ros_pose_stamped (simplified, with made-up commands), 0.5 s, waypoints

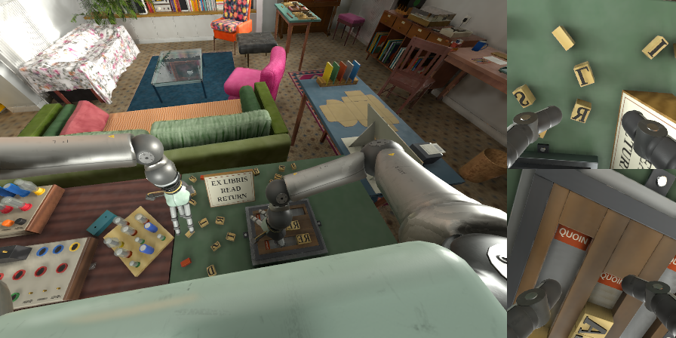R 300 -111 85, 3 1 -100, 88 48 3, 48, tips 0 -34 145, 23 102 129, 0 32 146, -23 102 129. L 429 202 191, -1 0 -100, 100 1 -1, 48, tips 0 34 145, 23 -102 129, 0 -32 146, -23 -102 129. Base. Head -9 54. Camera 128 -10 810, 57 -9 -81, -15 -99 0
right_pose: {position: {x: 0.2997, y: -0.1109, z: 0.0846}, orientation: {x: 0.512, y: 0.859, z: 0.011, w: 0.010}}
right_gripper: {position: 0.0478}
right_thumb: {thumb_x: 0.0000, thumb_y: -0.0335, thumb_z: 0.1451}
right_index: {index_x: 0.0230, index_y: 0.1025, index_z: 0.1290}
right_middle: {middle_x: 0.0000, middle_y: 0.0320, middle_z: 0.1465}
right_ring: {ring_x: -0.0230, ring_y: 0.1025, ring_z: 0.1290}
left_pose: {position: {x: 0.4294, y: 0.2020, z: 0.1908}, orientation: {x: -0.704, y: -0.710, z: 0.003, w: 0.001}}
left_gripper: {position: 0.0477}
left_thumb: {thumb_x: 0.0000, thumb_y: 0.0339, thumb_z: 0.1448}
left_index: {index_x: 0.0230, index_y: -0.1022, index_z: 0.1293}
left_middle: {middle_x: 0.0000, middle_y: -0.0315, middle_z: 0.1465}
left_ring: {ring_x: -0.0230, ring_y: -0.1021, ring_z: 0.1293}
base: {forward: 0.0000, left: 0.0000, turn_left: 0.000}
head: {pan: -0.151, tilt: 0.948}

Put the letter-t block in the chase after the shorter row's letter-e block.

right_pose: {position: {x: 0.3253, y: 0.0130, z: 0.0771}, orientation: {x: 0.291, y: 0.957, z: 0.014, w: 0.006}}
right_gripper: {position: 0.0484}
right_thumb: {thumb_x: 0.0000, thumb_y: -0.0340, thumb_z: 0.1452}
right_index: {index_x: 0.0230, index_y: 0.1029, index_z: 0.1285}
right_middle: {middle_x: 0.0000, middle_y: 0.0322, middle_z: 0.1465}
right_ring: {ring_x: -0.0230, ring_y: 0.1029, ring_z: 0.1286}
left_pose: {position: {x: 0.4287, y: 0.2020, z: 0.1912}, orientation: {x: -0.704, y: -0.710, z: 0.003, w: 0.001}}
left_gripper: {position: 0.0475}
left_thumb: {thumb_x: 0.0000, thumb_y: 0.0334, thumb_z: 0.1447}
left_index: {index_x: 0.0230, index_y: -0.1016, index_z: 0.1296}
left_ring: {ring_x: -0.0230, ring_y: -0.1016, ring_z: 0.1296}
base: {forward: -0.0001, left: -0.0001, turn_left: 0.000}
